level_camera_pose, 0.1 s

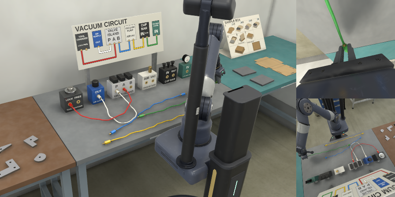R 472 922 1775, 32 91 25, -62 0 78, 15. Base. Camera 1867, 2 52 86, 100 -4 0
R618731694532591525438500578015 B500500500

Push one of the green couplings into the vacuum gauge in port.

R618729694531591526436500577000
